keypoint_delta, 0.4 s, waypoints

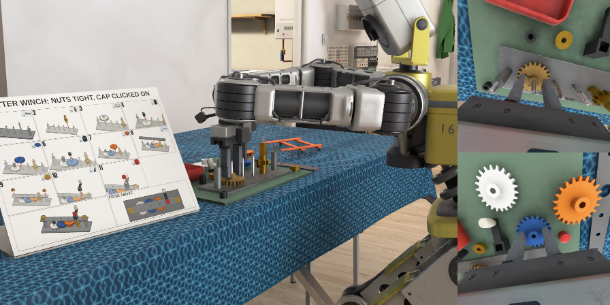R 28 323 1641, 0 100 0, 60 0 80, 34. L 6 320 1442, 0 100 0, 59 0 80, 35. Base. Camera 367, 0 19 98, 100 0 0

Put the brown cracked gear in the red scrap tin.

R500500500 L500505500500501500500501500
